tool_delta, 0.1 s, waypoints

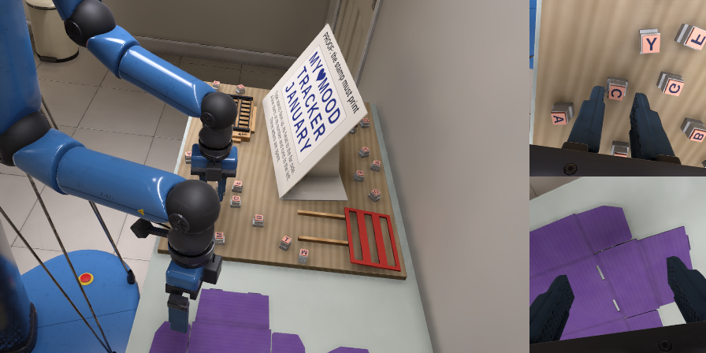R -39 713 469, 0 100 0, 22 0 98, 94. L -24 771 784, -1 100 0, 100 1 5, 28. Base. Camera 839, 8 67 74, 99 -12 0

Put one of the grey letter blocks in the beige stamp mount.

R501501499500500499500 L500498499499499500500 B500500500
